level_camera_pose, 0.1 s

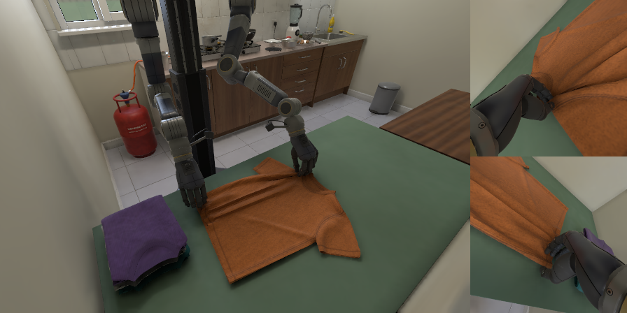R -130 538 481, 1 100 0, 44 0 -90, 31, tips 15 25 124, 21 70 125, 4 73 125, -12 70 122, -27 72 109. L 226 538 601, 0 100 -1, -45 1 89, 0, tips 16 -44 122, 21 -59 126, 5 -58 125, -12 -52 122, -28 -53 109. Base. Camera 1354, -1 61 79, 100 2 0
R467635370501600500544500410031t500500500i500500500m500500500r500500500l500500500 L557634400500600499455501589000t500500500i500500500m500500500r500500500l500500500 B500500500

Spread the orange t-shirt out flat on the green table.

R467635371500600501544501410015t501514497i500494499m500497499r500497500l500498500 L557636401500600500455500589000t505465479i499526488m500513494
